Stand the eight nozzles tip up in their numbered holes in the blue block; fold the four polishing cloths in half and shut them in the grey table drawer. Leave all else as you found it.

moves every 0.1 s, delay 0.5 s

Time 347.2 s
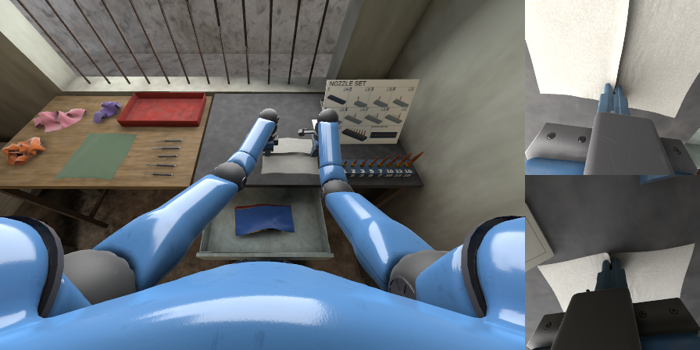C557 R563674393500600502498502400002e556624314 L504675395501600503497503400003e473609321 E500558

R498479496509501500500 L498480495508500500500
R496480494508500500500 L496480494509500500500
R496480492508500500500 L495480492509500500500
R495480490509500500500 L494480490508500500500
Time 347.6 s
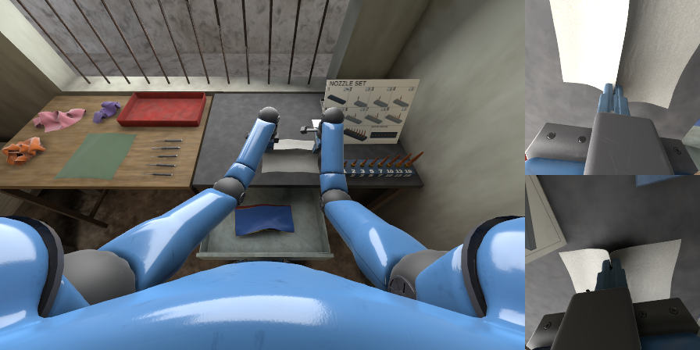C557 R563665392500599516498516401002e556630308 L504665394501599516497517401003e471619314 E500558

R494480490509500500500 L494480489508500500500
R493482489508500500500 L493482488508499500500
R492484488507500499500 L493484488507499500500
R491487488506500499500 L492487488506500500500
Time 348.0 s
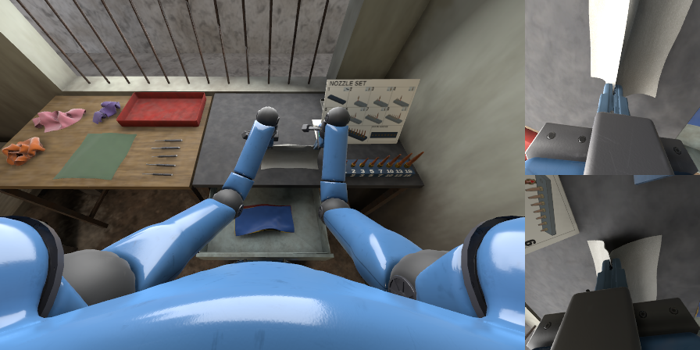C557 R562656390500596529498529404002e555634302 L503656391501595530498530405003e470626307 E500558

R490490487505500500500 L490490486505500500500
R489494484504500500500 L488494484504500501500
R488497483503499500500 L488497483503500501500
R487499482 L487499482502500500500
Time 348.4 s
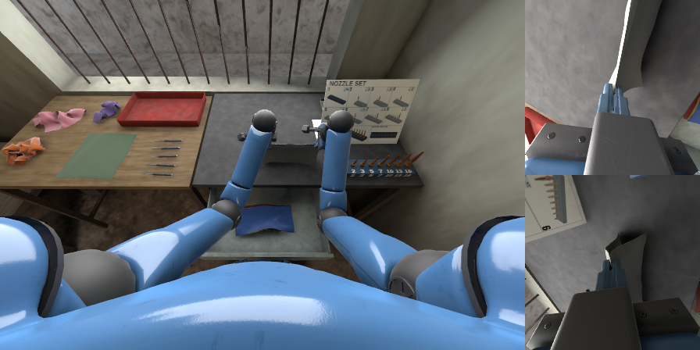C557 R559648386500592540497540409002e554638296 L500648387502592540498540408003e468632300 E500558

R486500482501500500500 L486501482502499500500
R485501482502500500500 L486501482
R486501482 L486501481501500500500
R486501482501500500500 L485501481501500500500
